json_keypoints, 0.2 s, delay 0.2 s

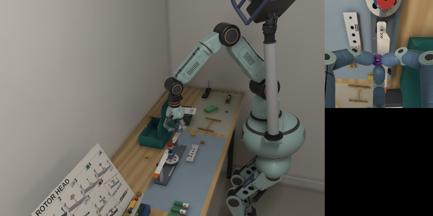R 370 301 160, -1 -1 -100, 87 -49 -1, 12, tips 0 -16 132, 11 7 132, -12 7 132. Base. Camera -67 1576 1040, 32 -81 -48, -94 -34 -6
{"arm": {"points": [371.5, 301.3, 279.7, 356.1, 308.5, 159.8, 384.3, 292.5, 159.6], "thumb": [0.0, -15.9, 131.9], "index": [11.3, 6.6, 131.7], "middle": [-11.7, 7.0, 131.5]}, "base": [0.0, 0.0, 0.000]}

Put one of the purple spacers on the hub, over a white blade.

{"arm": {"points": [376.7, 332.2, 266.2, 366.9, 337.0, 146.3, 384.8, 328.0, 146.1], "thumb": [0.0, -12.1, 129.6], "index": [7.2, 3.7, 128.7], "middle": [-7.8, 3.6, 128.7]}, "base": [0.0, -0.1, 0.000]}
